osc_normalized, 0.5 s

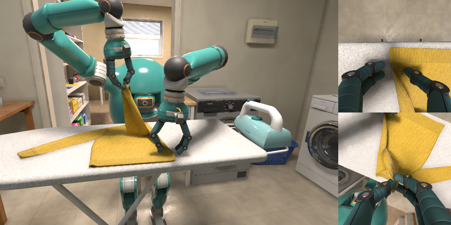R 438 -103 1075, -9 11 -99, 42 -90 -14, 0, tips 0 -5 146, 12 7 147, -12 7 147. L 604 29 903, -1 -6 -100, -6 -100 6, 39, tips 0 28 145, 12 -27 146, -12 -28 146. Camera 1115 -94 1165, -94 22 -28, 22 98 2

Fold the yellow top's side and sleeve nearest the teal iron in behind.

[0.000, 0.000, 0.000, 0.000, 0.000, 0.000, 1.00, 0.000, 0.000, 0.000, 0.000, 0.000, 0.000, 0.000, 0.000, 0.000, -0.004, -0.005, -0.021, 0.000, 0.000, 0.000, 0.49, 0.000, -0.027, 0.000, 0.000, 0.032, 0.000, 0.000, 0.032, 0.000]
